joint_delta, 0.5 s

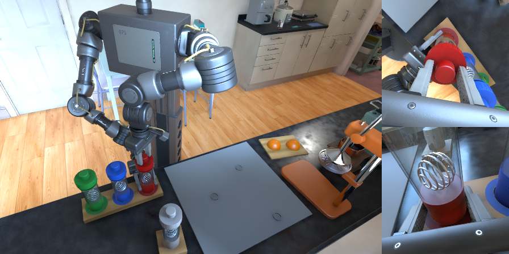R joints 41 -1 -108 75 34 -34 -129, 479 197 42, 67 66 -34, 70 -71 0, 56. L joints 104 27 -114 113 -69 5 -104, 479 197 216, 0 0 -100, 99 -14 0, 38. Torso joints 933. Base. Camera 945 514 835, -73 -22 -65, -34 94 5

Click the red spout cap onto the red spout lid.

R500500500499499500501490 L521503511508488522506500
